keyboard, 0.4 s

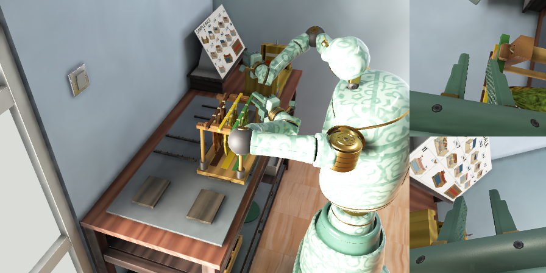R 156 847 1730, -36 0 93, 0 -100 0, 30. L 168 863 1385, -52 -9 85, -7 100 6, 24. Base. Camera 1156, -3 60 80, 100 5 0

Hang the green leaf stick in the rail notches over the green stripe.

L> d13 r73 w26 k4 e12 l3 z36
